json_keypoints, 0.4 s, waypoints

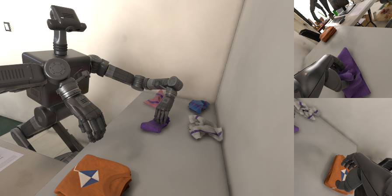R 478 -230 963, 0 0 -100, 100 8 0, 50, tips 15 14 124, 21 79 125, 4 79 125, -12 79 122, -28 81 110. L 571 201 834, 1 0 -100, 12 99 0, 34, tips 15 -23 125, 21 -71 125, 4 -72 125, -12 -72 122, -28 -74 109. Base. Camera 827 -562 1304, -38 83 -40, 89 45 9
{"right": {"points": [478.3, -230.3, 1082.8, 443.2, -233.0, 962.9, 512.7, -227.3, 962.8], "thumb": [15.3, 14.4, 124.4], "index": [21.1, 79.1, 125.2], "middle": [3.8, 79.1, 125.2], "ring": [-12.5, 79.3, 121.8], "little": [-27.9, 81.5, 109.6]}, "left": {"points": [570.4, 201.6, 953.5, 574.3, 228.2, 833.5, 567.7, 174.7, 833.5], "thumb": [15.0, -22.6, 124.6], "index": [20.7, -71.4, 125.4], "middle": [3.8, -71.6, 125.4], "ring": [-12.4, -72.1, 121.6], "little": [-27.6, -73.9, 109.4]}, "base": [0.0, 0.0, 0.000]}

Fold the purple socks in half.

{"right": {"points": [478.2, -230.4, 1082.8, 443.2, -233.0, 962.9, 512.6, -227.4, 962.8], "thumb": [15.0, 13.8, 124.6], "middle": [3.9, 78.7, 125.1], "ring": [-12.4, 78.7, 121.9], "little": [-27.8, 81.6, 109.5]}, "left": {"points": [570.4, 201.5, 959.4, 574.5, 229.6, 839.4, 567.6, 173.2, 839.4], "thumb": [15.1, -21.7, 124.7], "index": [20.7, -72.0, 125.4], "middle": [3.8, -73.3, 125.5], "ring": [-12.4, -73.6, 121.6], "little": [-27.6, -75.3, 109.4]}, "base": [-0.1, 0.0, 0.000]}
